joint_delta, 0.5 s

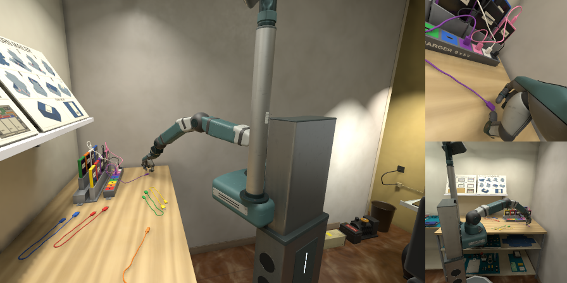R joints -15 71 50 21 -5, 803 212 28, 3 -4 -100, 95 32 2, 11, tips 17 28 106, 18 65 107, 6 43 74. Torso joints 650. Base. Camera -462 631 501, 79 -58 -20, -59 -81 3

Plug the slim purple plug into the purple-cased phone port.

R500517480502502501t500500500i500500500m500500500 B500500500
